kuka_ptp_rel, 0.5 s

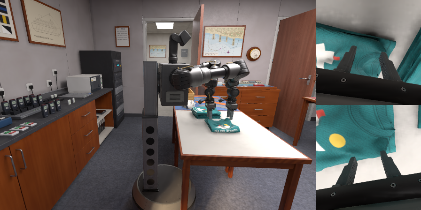R joints 100 -7 -121 80 -60 16 4, 527 13 67, 0 0 -100, 11 99 0, 51. L joints 101 -2 -115 122 -64 -7 26, 369 34 66, 7 0 -100, 10 100 0, 50. Torso joints 696. Base. Camera -115 -1183 509, 5 96 -27, 100 -5 0

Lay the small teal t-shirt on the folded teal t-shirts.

R: PTP_REL {A1 -0.66, A2 -0.29, A3 -0.30, A4 -0.54, A5 0.25, A6 -0.33, A7 -0.15}
L: PTP_REL {A1 -0.98, A2 -0.63, A3 -0.64, A4 -0.69, A5 -0.04, A6 -1.13, A7 -0.02}
